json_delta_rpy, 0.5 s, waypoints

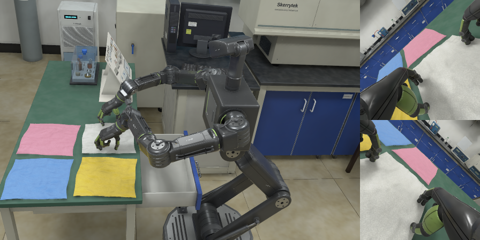R 555 -253 824, -1 0 -100, 100 10 -1, 54, tips 15 12 125, 24 81 126, 6 81 126, -10 40 66, -21 39 59. L 555 -38 829, 0 0 -100, -100 9 0, 54, tips 15 -12 124, 24 -81 125, 6 -82 125, -10 -40 66, -21 -40 59. Base. Camera 494 1369 1918, -16 -82 -55, -99 13 9

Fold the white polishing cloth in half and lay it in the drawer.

{"right": {"position": {"x": -0.3, "y": -0.8, "z": -7.9}, "rotation": {"roll": 0.1, "pitch": -0.4, "yaw": 0.4}, "thumb": {"thumb_x": 0.1, "thumb_y": -0.2, "thumb_z": 0.0}, "index": {"index_x": -0.1, "index_y": -0.5, "index_z": 0.0}, "middle": {"middle_x": 0.0, "middle_y": -0.7, "middle_z": 0.0}, "ring": {"ring_x": -0.1, "ring_y": 0.1, "ring_z": -0.6}, "little": {"little_x": -0.1, "little_y": 0.2, "little_z": -0.4}}, "left": {"position": {"x": -0.2, "y": -0.4, "z": -7.4}, "thumb": {"thumb_x": 0.1, "thumb_y": 0.0, "thumb_z": 0.0}, "index": {"index_x": -0.1, "index_y": 0.7, "index_z": 0.0}, "middle": {"middle_x": -0.1, "middle_y": 1.2, "middle_z": 0.0}, "ring": {"ring_x": 0.0, "ring_y": 0.0, "ring_z": -0.1}, "little": {"little_x": 0.1, "little_y": -0.1, "little_z": -0.7}}, "base": {"forward": 0.0, "left": 0.1, "turn_left": 0.0}}
